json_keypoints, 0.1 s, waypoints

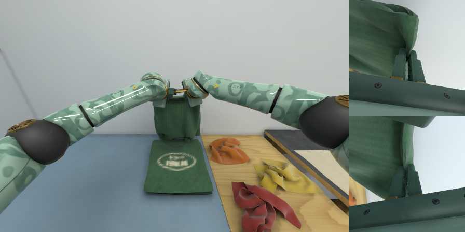R 787 -56 1137, 88 14 -45, 40 30 87, 6. L 787 38 1136, 89 -15 -42, 40 -17 90, 6. Base. Head 0 26. Camera 194 0 1320, 90 0 -43, 0 -100 0
{"right": {"points": [681.4, -73.0, 1192.0, 781.8, -60.3, 1126.2, 792.2, -52.3, 1148.8]}, "left": {"points": [680.0, 56.3, 1186.9, 792.4, 35.8, 1147.8, 781.9, 40.4, 1124.2]}, "base": [0.0, 0.0, 0.000], "head": [0.002, 0.449]}

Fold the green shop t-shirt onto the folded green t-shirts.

{"right": {"points": [666.6, -73.8, 1179.5, 767.5, -61.1, 1114.6, 777.1, -53.5, 1135.5]}, "left": {"points": [663.6, 57.5, 1172.2, 777.0, 36.0, 1136.7, 767.5, 40.8, 1113.1]}, "base": [0.2, -0.7, 0.000], "head": [0.003, 0.452]}
